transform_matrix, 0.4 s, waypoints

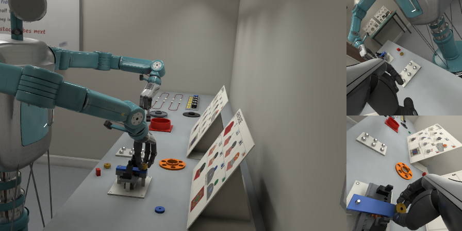R 555 -82 85, -1 0 -100, 45 89 0, 18, tips 15 29 124, 24 61 125, 7 62 125. L 469 397 146, 0 0 -100, 18 98 0, 20, tips 17 -22 106, 17 -72 107, 6 -43 74. Base. Camera 733 -1152 533, -8 97 -24, 99 10 7
right matrix: -0.893 0.450 -0.007 0.555 0.450 0.893 -0.001 -0.082 0.006 -0.004 -1.000 0.085; gripper: 0.018; thumb: 0.015 0.029 0.124; index: 0.024 0.061 0.125; middle: 0.007 0.062 0.125
left matrix: -0.984 0.177 -0.003 0.469 0.177 0.984 -0.001 0.397 0.003 -0.002 -1.000 0.146; gripper: 0.020; thumb: 0.017 -0.022 0.106; index: 0.017 -0.072 0.107; middle: 0.006 -0.043 0.074
base: 0.000 0.000 0.000

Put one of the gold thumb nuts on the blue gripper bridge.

right matrix: -0.986 -0.166 -0.003 0.556 -0.166 0.986 -0.007 -0.084 0.004 -0.006 -1.000 0.085; gripper: 0.023; thumb: 0.014 0.026 0.124; index: 0.024 0.065 0.126; middle: 0.006 0.066 0.126
left matrix: -0.984 0.177 -0.003 0.469 0.177 0.984 -0.001 0.397 0.003 -0.001 -1.000 0.146; index: 0.016 -0.072 0.107
